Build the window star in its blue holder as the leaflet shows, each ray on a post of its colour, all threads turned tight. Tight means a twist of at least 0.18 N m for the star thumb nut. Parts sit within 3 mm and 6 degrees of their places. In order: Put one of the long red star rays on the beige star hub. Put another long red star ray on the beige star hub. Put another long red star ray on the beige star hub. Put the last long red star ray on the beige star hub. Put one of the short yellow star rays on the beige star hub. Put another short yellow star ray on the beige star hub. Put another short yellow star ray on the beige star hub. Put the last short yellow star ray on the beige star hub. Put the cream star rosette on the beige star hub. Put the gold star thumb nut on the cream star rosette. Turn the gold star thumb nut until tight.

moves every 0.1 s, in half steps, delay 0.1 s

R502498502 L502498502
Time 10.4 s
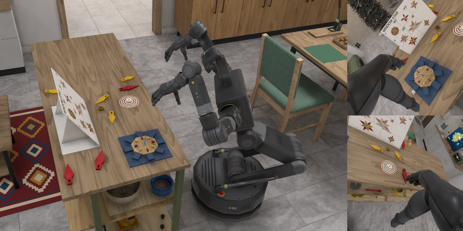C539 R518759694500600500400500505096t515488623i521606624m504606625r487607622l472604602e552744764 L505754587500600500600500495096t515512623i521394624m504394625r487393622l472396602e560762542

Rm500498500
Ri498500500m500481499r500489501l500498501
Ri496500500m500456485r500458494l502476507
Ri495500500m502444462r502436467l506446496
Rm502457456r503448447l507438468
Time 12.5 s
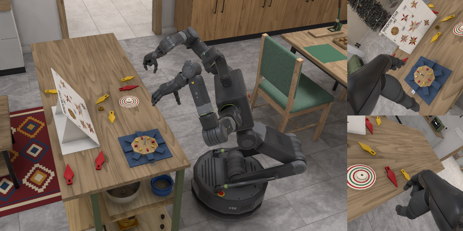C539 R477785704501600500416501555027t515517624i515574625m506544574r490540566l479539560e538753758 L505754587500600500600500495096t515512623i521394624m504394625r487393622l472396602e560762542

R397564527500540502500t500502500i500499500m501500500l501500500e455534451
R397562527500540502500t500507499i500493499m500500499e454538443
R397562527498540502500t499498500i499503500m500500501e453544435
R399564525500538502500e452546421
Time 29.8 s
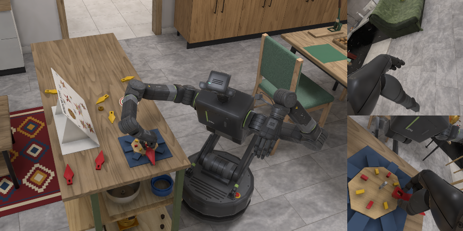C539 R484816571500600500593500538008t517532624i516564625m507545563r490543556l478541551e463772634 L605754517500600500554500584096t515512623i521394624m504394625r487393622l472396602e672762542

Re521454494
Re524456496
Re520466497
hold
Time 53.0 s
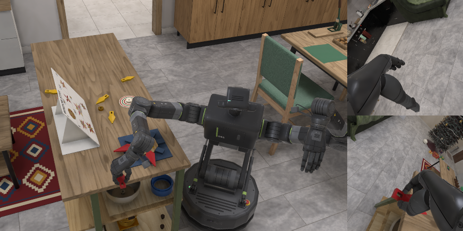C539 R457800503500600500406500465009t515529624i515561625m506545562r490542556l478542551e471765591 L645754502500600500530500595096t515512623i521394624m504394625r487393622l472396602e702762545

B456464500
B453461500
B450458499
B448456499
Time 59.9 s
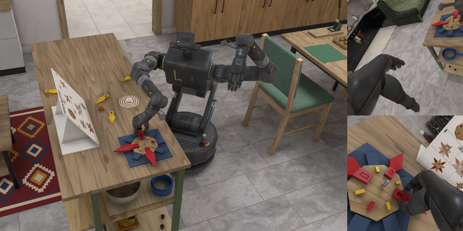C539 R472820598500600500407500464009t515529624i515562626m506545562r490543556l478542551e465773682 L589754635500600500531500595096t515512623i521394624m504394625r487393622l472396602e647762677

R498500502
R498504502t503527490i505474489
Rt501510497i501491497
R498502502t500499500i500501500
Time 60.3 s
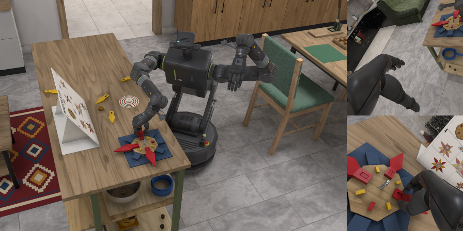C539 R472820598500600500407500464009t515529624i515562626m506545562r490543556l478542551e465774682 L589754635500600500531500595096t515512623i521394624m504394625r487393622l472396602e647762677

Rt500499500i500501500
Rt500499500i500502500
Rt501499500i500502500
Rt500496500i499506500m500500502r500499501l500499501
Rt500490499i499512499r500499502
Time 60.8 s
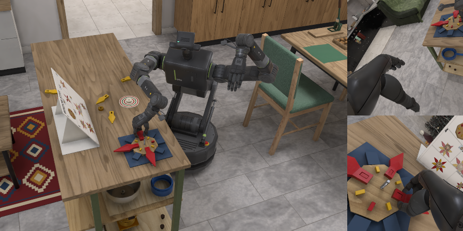C539 R472820598500600500407500464014t515526624i515564626m506545562r490543556l478542551e465774682 L589754635500600500531500595096t515512623i521394624m504394625r487393622l472396602e647762677

Rt500491500i500514499m500498507r500498506l500499504
Rt500495500i500510499m500498508r500499504l501499504
R499498504i500502500m500499508l501499506
R499488504t500501500i500497500m500500505r500498503
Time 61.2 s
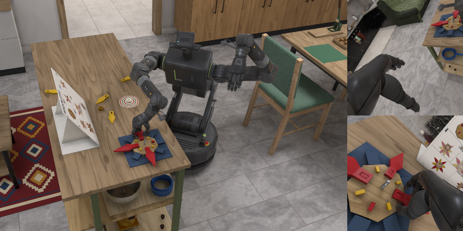C539 R472821598500600500407500464028t515517624i515578625m506543569r490541560l478540554e465774682 L589754635500600500531500595096t515512623i521394624m504394625r487393622l472396602e647762677

R499468504r500498503l500499504
R486450516500496500500t500501500r500499503l500500502
R466446538502488500500m500500501r500500502
R436456565502480502500e397456551
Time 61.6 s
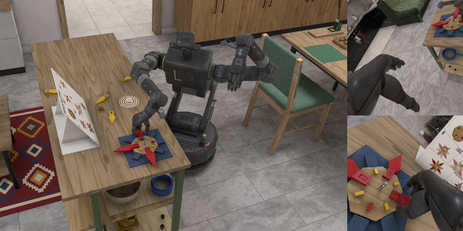C539 R471816599500600500407500463026t515518624i515575625m506543573r490539564l478539559e464772683 L589754635500600500531500595096t515512623i521394624m504394625r487393622l472396602e647762677

R419474584502476502500r500501502e372462570
R408490596504472501500e368476585
R407494598504470501500e372494594
R407498598504470501500e385502600
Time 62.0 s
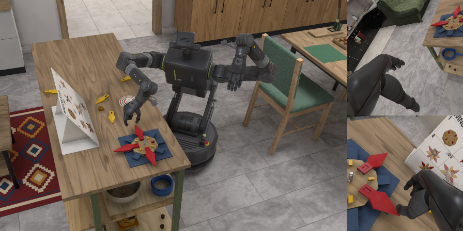C539 R457810614498600501414499449026t515519624i515575625m506543574r490540566l478539559e441764696 L589753635500600500531500595096t515512623i521394624m504394625r487393622l472396602e647761677

R407498598504470501500e396512604
R409498598504472501500e407518611
R409496598504472501500e418524615
R409498598505470503500e427532622
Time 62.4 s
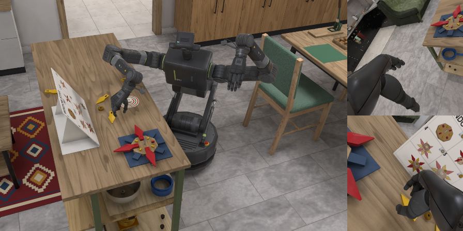C539 R439810633496600503426499433026t515519624i515575625m506543574r490540566l478539559e419766718 L589753635500600500531500595096t515512623i521394624m504394625r487393622l472396602e647762677

R408498596505470503500e439542620
R407500598503470504500e448550626
R407498598503472504500e460554624
R407498600503472504500
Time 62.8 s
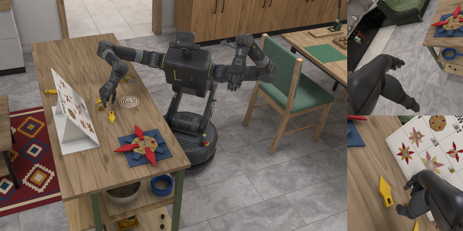C539 R421810653494600504441500419026t515519624i515575625m506543574r490540566l478539559e407773743 L589754635500600500531500595096t515512623i521394624m504394625r487393622l472396602e647762676

R409498598503470504500
R409500598503470504500
R409498598503470504500
R409496598503470504500
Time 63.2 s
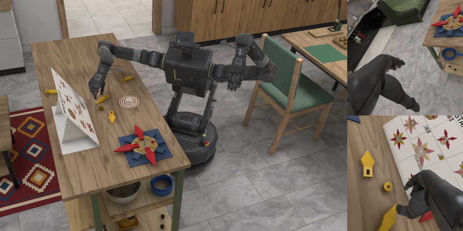C539 R403810672490599504458499409026t515519624i515575625m506543574r490540566l478539559e403786767 L589753635500600500531500595096t515512623i521394624m504394625r487393622l472396602e647762677

R407496598503470504500
R409498598501470504500
R409498598501470504500
R408498596501470506500
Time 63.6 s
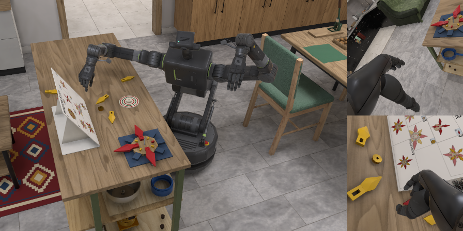C539 R385810692488599502477500403026t515519624i515575625m506543574r490540566l478539559e406797783 L589753635500600500531500595096t515512623i521394624m504394625r487393622l472396602e647762677

R406498593501468506500
R403498561501464506500
R398498511501458506500
R409496450501456508500
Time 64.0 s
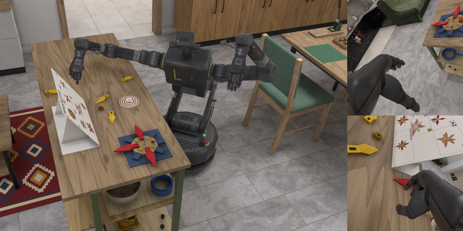C539 R366810709485599499499499400026t515519624i515575625m506543574r490540566l478539559e408801788 L589753635500600500531500595096t515512623i521394624m504394625r487393622l472396602e647762676

R428498407501462508500
R449502389499470508500
R460510391499474506500
R470522416499480504500
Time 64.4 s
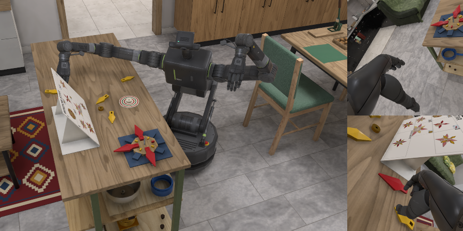C539 R350810694482598495525500403026t515519624i515575625m506543574r490540566l478539559e403789768 L588754635500600500531500595096t515512623i521394624m504394625r487393622l472396602e647762676

R483532448499488504500
R494530477
R499516494
R502502500
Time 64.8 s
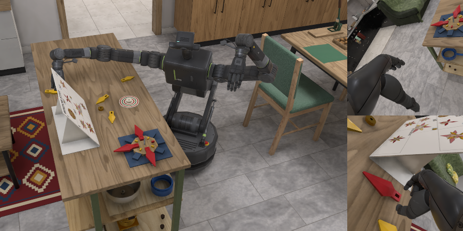C539 R346816682481598493534500406026t515519624i515575625m506543574r490540566l478539559e403786752 L589753635500600500531500595096t515512623i521394624m504394625r487393622l472396602e647762677

hold
hold
hold
hold
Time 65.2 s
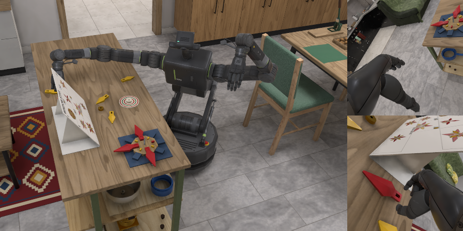C539 R345817682481598493534500406026t515519624i515575625m506543574r490540566l478539559e403786752 L589753635500600500531500595096t515512623i521394624m504394625r487393622l472396602e647762677

R506496499
hold
hold
hold
R508502499
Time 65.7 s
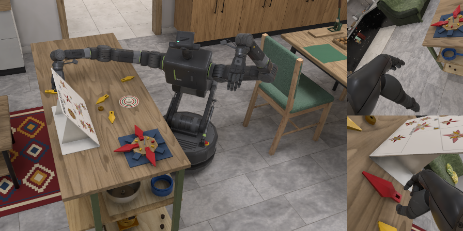C539 R346817682481598493534500406026t515519624i515575625m506543574r490540566l478539559e403786752 L589753635500600500531500595096t515512623i521394624m504394625r487393622l472396602e647762677

R515508493
R513514494
R508516499t500503500i500499500
R502522502t500505500i500496500
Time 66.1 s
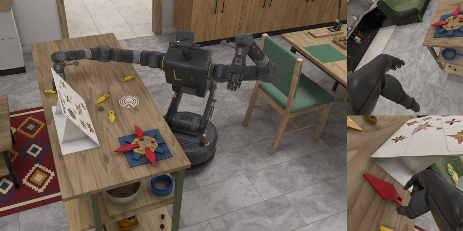C539 R348819681481598493534500406026t515519624i515575625m506543574r490540566l478539559e403787754 L589753635500600500531500595096t515512623i521394624m504394625r487393622l472396602e647762677

R502528502
R502526502t500504500i500496500
R502516502t500504500i500497500
R502506502t500504500i500497500
